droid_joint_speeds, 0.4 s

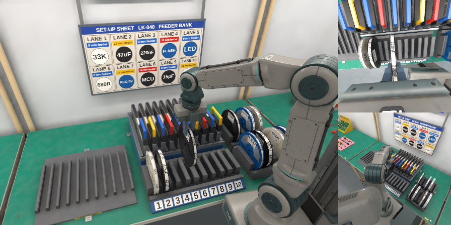R joints 64 0 13 116 0 65 33, 289 -289 256, -1 0 -100, -99 -11 1, 13. Torso joints 494. Base. Camera 507 362 827, -17 -80 -58, -98 19 3

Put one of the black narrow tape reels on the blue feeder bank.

[-0.21, 0.27, 0.13, -0.13, -0.09, -0.13, 0.38, 1.00, 0.000, 0.000, 0.000, 0.000]
